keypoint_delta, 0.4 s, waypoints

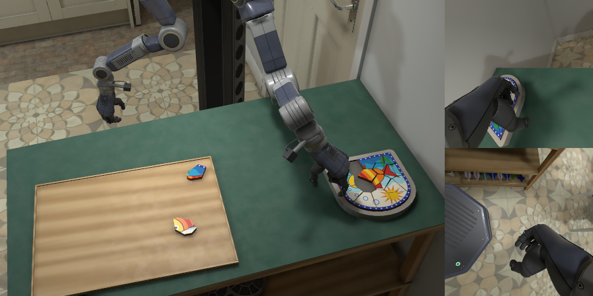R -424 1439 1517, 27 83 49, -40 56 -72, 32, tips 15 23 124, 21 70 125, 4 70 125, -12 70 122, -28 73 109. L 260 1098 864, 0 100 0, -89 0 47, 36, tips 15 -12 125, 15 -82 125, 6 -44 74, -10 -40 66, -21 -39 60. Base. Camera 1984, -1 74 68, 100 2 0

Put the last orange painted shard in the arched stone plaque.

R500500500498503497502498503t500499500i500500500m500500500r500500500l500500500 L388500475512501524486501479t500500500i500500500m500500500r500499499l500500499 B500500500
